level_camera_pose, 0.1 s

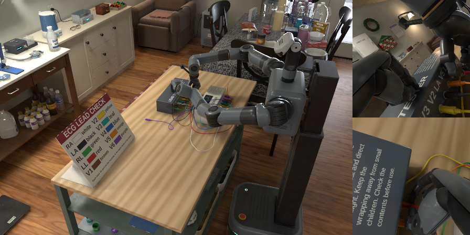R 84 1099 1872, -39 87 -31, 58 50 64, 0, tips 16 35 107, 25 54 109, 6 45 63, -14 43 56. L -1 1032 1800, -16 84 51, 26 54 -80, 0, tips 14 -48 120, 24 -52 125, 6 -54 126, -13 -47 121. Base. Camera 1129, 0 57 82, 100 0 0
R521775718461587469558550564000t500500500i500500500m500500500r500500500 L500758700484584551526554420000t500500500i500500500m500500500r500500500 B500500500

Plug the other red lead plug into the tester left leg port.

R518775719460586469558550564000t505518490i499483488 L500762700485585550526552419000t503501502i500507498m500506497
